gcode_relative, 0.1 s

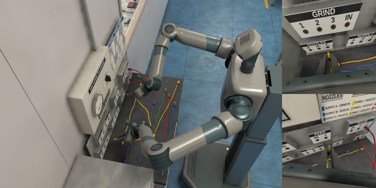R 706 -25 223, 67 -17 -72, -39 -91 -15, 16. L 724 259 108, 70 -2 -71, -2 -100 0, 16. Base. Camera 325 1038 1515, 18 -63 -75, -97 -23 -4

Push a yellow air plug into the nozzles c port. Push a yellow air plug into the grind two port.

T1 G91 G1 X-3.1 Y16.5 Z2.7 A0.3 B-0.3 C4.2 S0.5
T2 G91 G1 X4.6 Y0.0 Z-2.3 A0.0 B0.0 C0.0 S0.4
